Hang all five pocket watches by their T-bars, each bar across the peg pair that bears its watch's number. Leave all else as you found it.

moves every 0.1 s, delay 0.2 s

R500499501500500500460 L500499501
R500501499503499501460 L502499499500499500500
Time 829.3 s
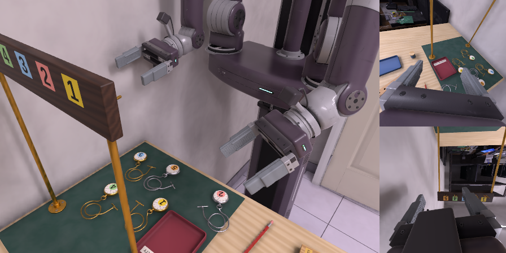C533 R463560403432519429574518435094e509481452 L521582337419553475472503596094e578486373

R499504496507498503462e494499493 L506499496500498500500e501500501
R498510490514494507500 L512499490500495500500
R496517483523490511500 L518500483500493500500
R494524477531486514500 L525501479500490500500
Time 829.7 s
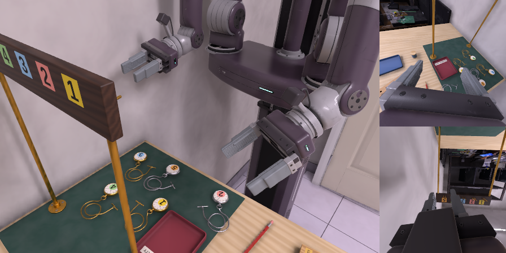C533 R463561401433522429574525438038e509481451 L523581335420553473470502595094e579486373

R494527473535482517500e497499496 L529499476500488500500e509497489
R494528472537479519500 L529499478500489500500
R494529472537476519500 L526500482500490500500
R493530473536474518500 L519500488499492499500
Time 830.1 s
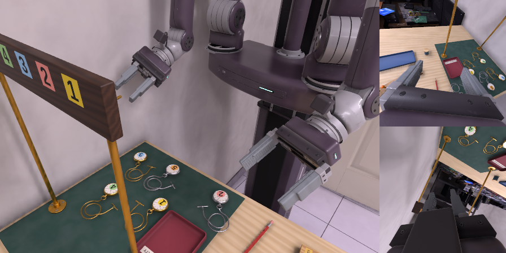C533 R460572391442541429575562475038e506482447 L533582326424553462456502590094e582486370

R493530474535472518500 L512499493499495499500
R494530475534470517500 L507499497
R494530475533469516500 L503499500500499500500
R494530476532468516500
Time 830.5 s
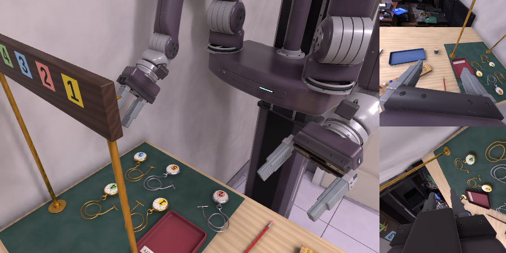C533 R457585379454562436553576537038e502485440 L540582321428553455448503586094e585486369

R494531477531466515500
R495531480528466513500
R495530482526467512500
R495528484524468510500
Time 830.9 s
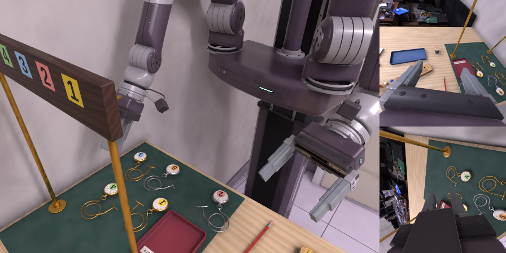C533 R454598369466580451508555583038e497493430 L540582321428553455448503585094e585485369

R496527486522470508500 L501499501
R497528488520471506500
R497529490518472506500
R497530492516475505500
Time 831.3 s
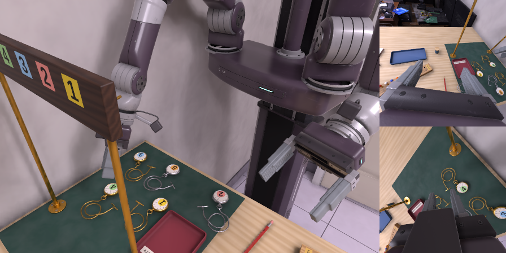C533 R452611362474591467462522590038e492503419 L540582321428553455448503585094e586485369

R498527495512481503500
R499523498508487502500
R500516500504493501500
R500510500
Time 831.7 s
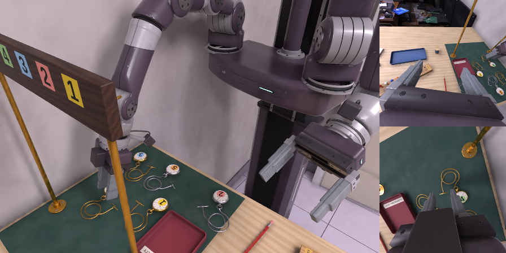C533 R451623358479595479434502575038e489517412 L540582321428553455448503585094e586485369

R500504500
R500501501
hold
hold
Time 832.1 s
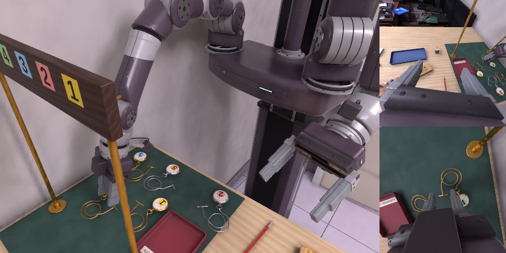C533 R450627358479596480431500572038e489523411 L540582321428553455448503585094e586485369

hold
hold
hold
R501498502 L500498503
R501498503
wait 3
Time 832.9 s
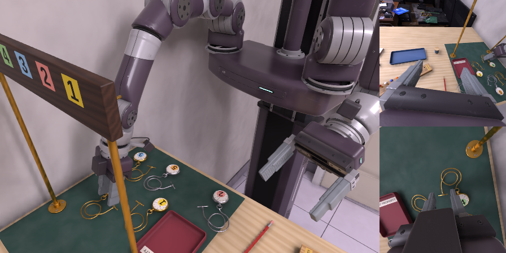C533 R451627358479596480431500572038e489522411 L540582321428553455448503585094e586485369

R500504500
R501510499499499501500
R501514498
R501515499500499500500
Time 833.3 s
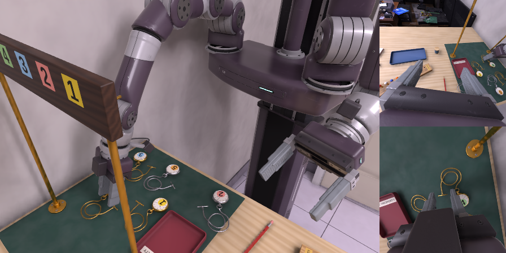C533 R450628358479596480431500572038e489523411 L540582321428553455448503585094e586485369

R500512500500499500500
R500509501
R500505501
R500504502
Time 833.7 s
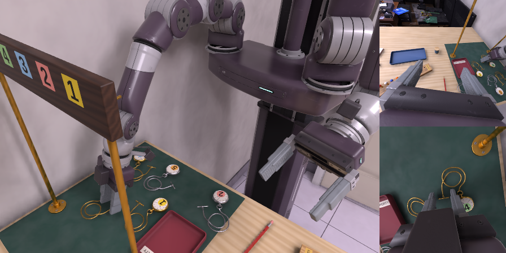C533 R451634357479596480430500571038e489528410 L540582321428553455448503585094e586485369

hold
hold
R500500501
R500500501500500500489
hold
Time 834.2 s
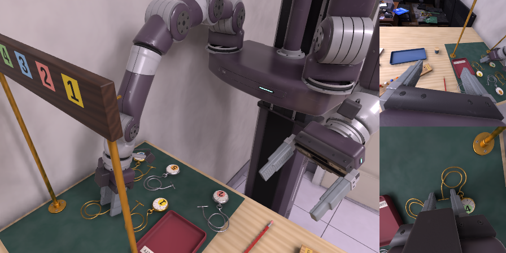C533 R451636357479596479430500571038e488530410 L540582321428553455448503585094e586485369

hold
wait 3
R500494502
R500486502
R500471503499500501500
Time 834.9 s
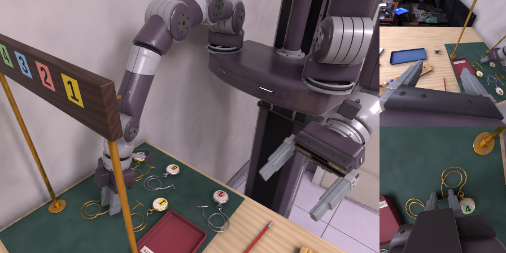C533 R451636357479596479430500571029e488530410 L540582321428553455448503585094e586485369

R500460506497499502500
R500451510495499505500
R500448514494499506500
R499446517493499507500
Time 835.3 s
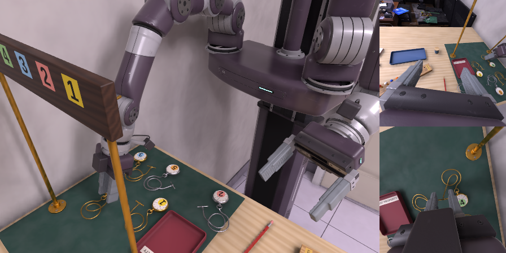C533 R450623359477594476429500571029e489520412 L540582321428553455448503585094e586485369

R498446519493499508500
R498447520492499508500e514460532
R499448521492498507500
R500448520492498507500
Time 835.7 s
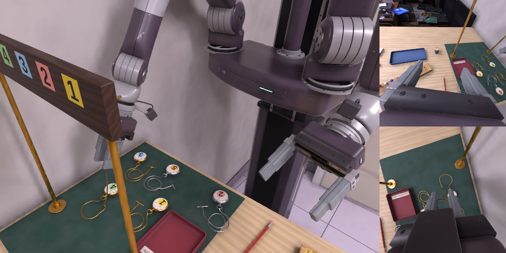C533 R450601365467588466428500570029e494500421 L540582321428553455448503585094e586485369

R500447519492499508500
R500446516492499508500
R500446513492499507500
R500446509492499507500
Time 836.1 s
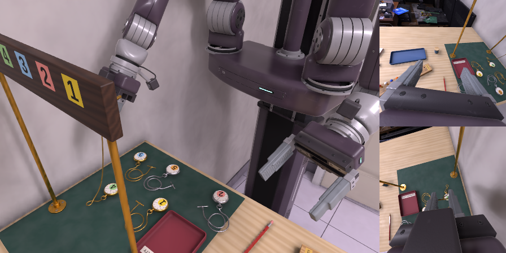C533 R450579373458579455427500568029e503487438 L540582321428553455448503585094e586485370

R501445506492498507500
R501444503492498508500
R501445502492499508500
R502449501492499507500
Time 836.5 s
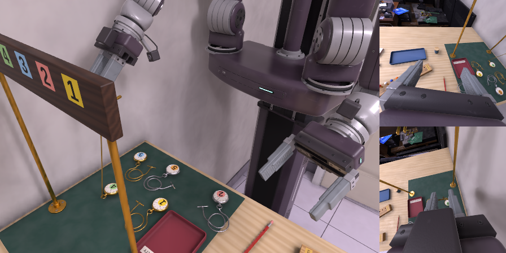C533 R450557376452568445425500566029e512479451 L540582321428553455448503585094e586485369

R502454500492498506500
R502462499493499505500
R502470499495499504500
R503480497
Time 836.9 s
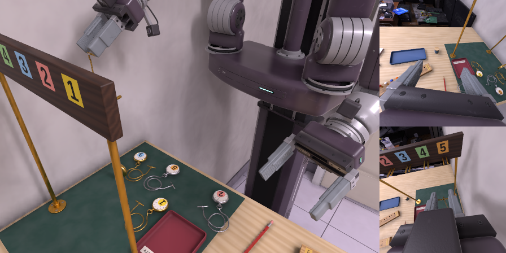C533 R450537376447556437424500565029e519473460 L540582321428553455448503585094e586485370

R502488494499500501500
R500495489
R497497485
R495498481
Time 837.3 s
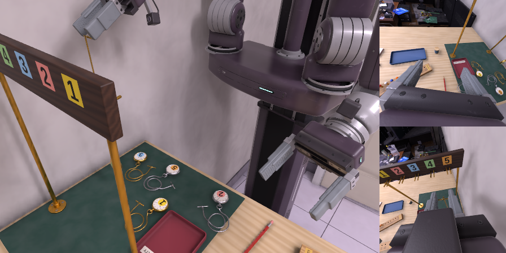C533 R451529373445553435423500564029e521471462 L540582321428553455448503585094e586485370

R494499478
R495499479
R496499483
R499498488
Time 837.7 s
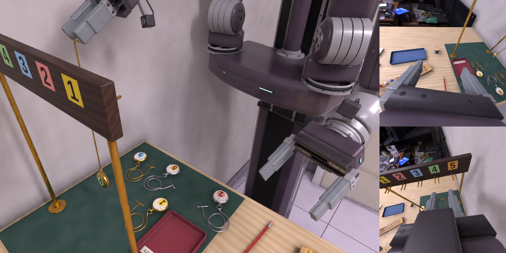C533 R449529366445553435424500564029e518473456 L540582321428553455448503585094e586485370

R500498492
R501498495
R501498497
R501498498
